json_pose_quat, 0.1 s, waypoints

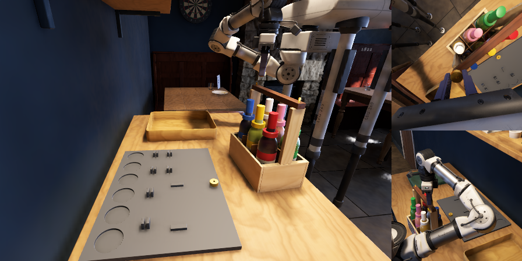R 481 211 341, 0 -1 -100, 47 89 0, 27. Base. Camera 843 896 427, -16 -90 -40, -99 17 2
{"arm": {"position": [0.481, 0.211, 0.341], "rotation": [0.002, 0.240, 0.971, -0.002], "gripper": 0.027}, "base": [0.000, 0.000, 0.000]}

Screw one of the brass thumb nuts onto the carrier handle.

{"arm": {"position": [0.485, 0.208, 0.337], "rotation": [-0.001, 0.250, 0.968, 0.000], "gripper": 0.000}}
